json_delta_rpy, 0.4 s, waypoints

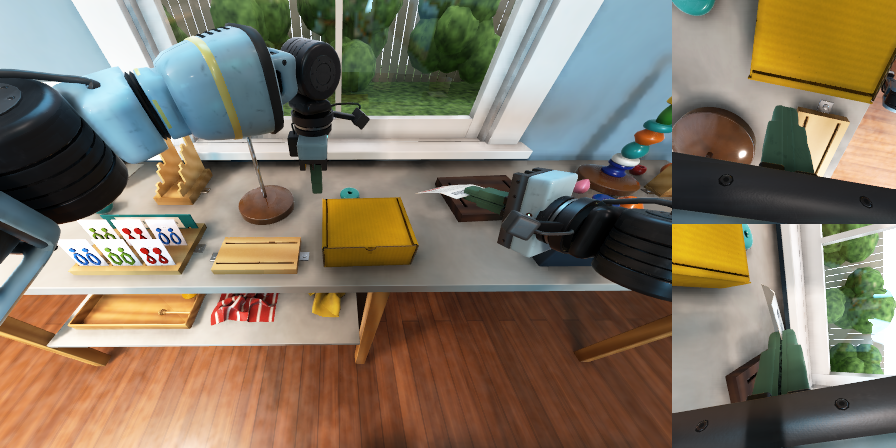R 541 -243 177, 88 33 -35, 32 12 94, 0. L 615 40 138, -1 0 -100, -100 -2 1, 0. Base. Head 0 46. Camera 227 0 423, 70 0 -72, 0 -100 0

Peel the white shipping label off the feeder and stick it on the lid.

{"right": {"position": {"x": 10.4, "y": 102.6, "z": -13.4}, "rotation": {"roll": 0.2, "pitch": 0.1, "yaw": -3.5}}, "left": {"position": {"x": 0.2, "y": -0.1, "z": -0.2}, "rotation": {"roll": -0.1, "pitch": 0.2, "yaw": 0.1}}, "base": {"forward": 0.1, "left": 0.2, "turn_left": 0.0}}
